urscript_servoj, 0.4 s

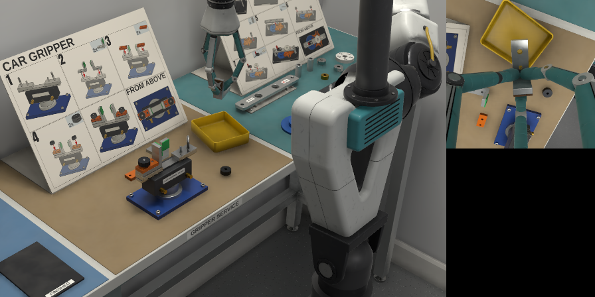R joints 144 38 -124 126 121 -70 -98, 471 -133 154, 0 0 -100, -98 19 1, 5, tips 0 -8 198, 7 2 198, -10 6 200. Torso joints 286. Camera -554 968 976, 56 -62 -55, -73 -69 2
servoj([2.5184, 0.6695, -2.1702, 2.2054, 2.1185, -1.2286, -1.7161])
rq_move(247)
set_thumb([0.000, -0.008, 0.198])
set_index([0.007, 0.002, 0.198])
set_middle([-0.010, 0.006, 0.200])
set_torso([0.286])

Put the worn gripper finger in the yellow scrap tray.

servoj([2.3531, 0.7083, -2.2124, 2.2661, 1.8962, -1.1516, -1.6535])
rq_move(255)
set_thumb([0.000, -0.004, 0.197])
set_index([0.002, 0.005, 0.197])
set_middle([-0.001, -0.002, 0.196])
